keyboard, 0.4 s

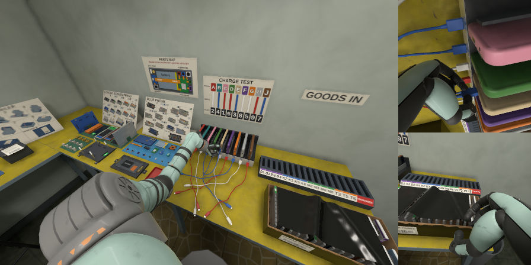R 455 447 -20, -40 82 41, 71 0 70, 14, tips 14 21 91, 14 58 92, 6 37 62. L 112 573 568, 97 9 22, 5 -98 19, 2, tips 13 -28 91, 15 -48 93, 6 -38 53. Base. Head 43 35. Camera 1462, -2 61 79, 100 4 0

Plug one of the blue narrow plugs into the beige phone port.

R> w1 L> a8 r1 s4 z3 thumb -5 23 14 index -5 -22 15
